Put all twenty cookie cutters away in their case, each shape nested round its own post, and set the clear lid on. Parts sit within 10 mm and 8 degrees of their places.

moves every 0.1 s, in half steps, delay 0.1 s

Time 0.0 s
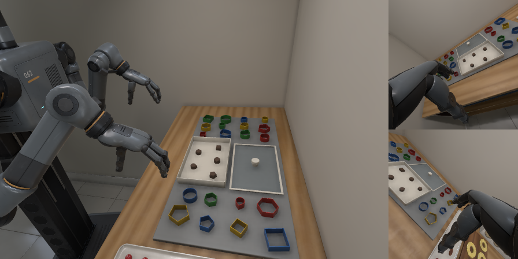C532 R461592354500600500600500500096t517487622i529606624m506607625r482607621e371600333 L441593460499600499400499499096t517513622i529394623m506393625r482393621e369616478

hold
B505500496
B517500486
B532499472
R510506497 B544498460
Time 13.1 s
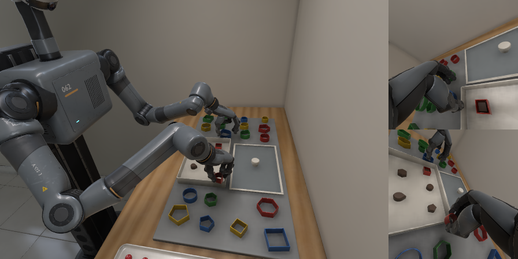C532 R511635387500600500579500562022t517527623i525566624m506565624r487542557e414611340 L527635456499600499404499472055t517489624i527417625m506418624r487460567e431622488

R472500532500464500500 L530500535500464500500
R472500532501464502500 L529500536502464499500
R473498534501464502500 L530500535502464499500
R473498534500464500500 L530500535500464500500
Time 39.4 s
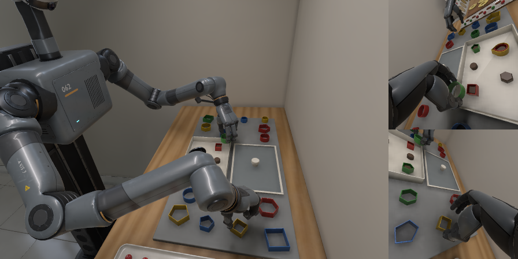C532 R522636346500600499578500563054t517511624i527582625m506582625r487540566e417599328 L522635443500600500461500592040t517482623i526426624m506426625r487458557e441612507

R500504500500492500500 L437500446498532501500
R498504501500490500500 L437500446500532503500
R500504500500490500500 L438500447500534503500
R500506500500492500500 L438500447500534500500e499508483
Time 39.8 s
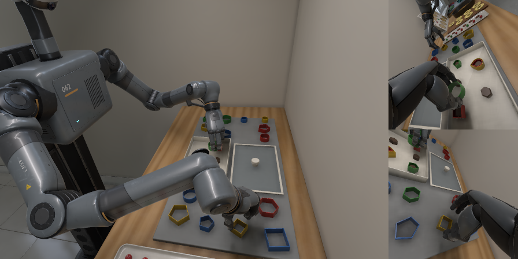C532 R521637346500600499573501568054t517511624i527582625m506582625r487540566e418599328 L508635432499600500485500599040t517482623i526426624m506426625r487458557e440613506

R500506500500492500500 L438500447500532500500
R500504500500492500500 L442502452500530500500
R500502500500492500500 L451502457498526501500
R500502500498494501500 L462506469500520503500
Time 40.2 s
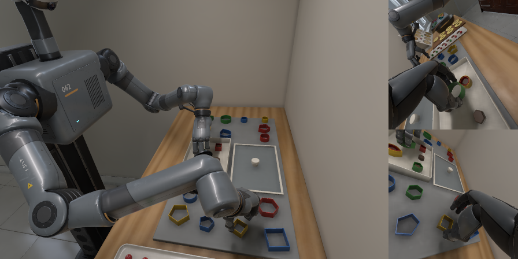C532 R522638346500600499569500573054t517511624i527582625m506582625r487540566e419598329 L494635420500600500510500599040t517482623i526426624m506426625r487458557e440614502

R500502500 L475508479501514502500
R500502500500498500500 L489508489500508500500
R500500500 L493506495
L497504500
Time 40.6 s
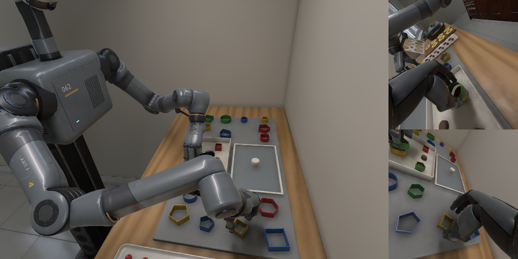C532 R522639346500600499566501575054t517511624i527582625m506582625r487540566e420597329 L488636415499600501522500598040t517482623i526426624m506426625r487458557e441615500

L500502500
hold
hold
R500506500501502502500t500504500i500497500m500497500 L500502500499502498500
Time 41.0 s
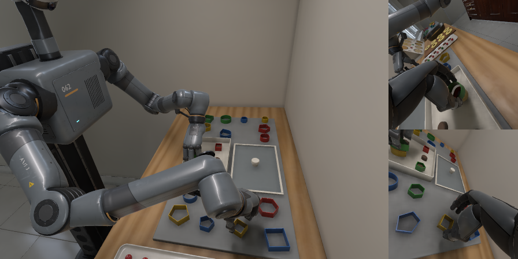C532 R522639346500600499566501575054t517511624i527582625m506582625r487540566e420597329 L488637415499600500522500598040t517482623i526426624m506426625r487458557e440615500

R500512500501504502500t500506500i500495500m500495500 L501506502
R500518500m500495500 L501514502500502500500
R500522500t500504500i500495500m500495500 L500522500
R500524500t500504500i500495500m500495500 L500524500
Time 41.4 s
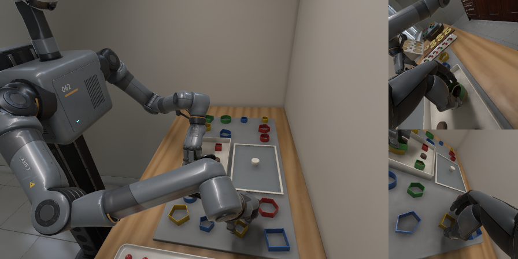C532 R522642346499600499567501574044t517517624i526578625m506577625r487540566e420598329 L488639415500600500523500597040t517482623i526426624m506426625r487458557e440615500

R500522500t500504500i500495500m500495500 L498520501
R500514500t500504500i500495500m500495500 L498514501
R499506498t500504500i500495500m500495500
R499502498t500501500i500495500m500498500 L500502500
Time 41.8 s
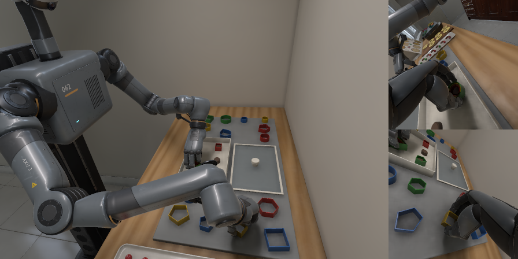C532 R522646346499600499567501574034t517520624i526572625m506572625r487540566e420599330 L488643415500600500523500597040t517482623i526426624m506426625r487458557e439616501

Rt500503500i500499500
Rt501507498i500498499m500497499r500500499
R499502498t501512497i500496498m500495498r500500497
R499500498t501512497i500495498 L499500498t501492499i500505500m500505499r500499500
R499492498t501512498i500494499m500494498r500500497 L499502498t500497500i500502500m500502500r500499500
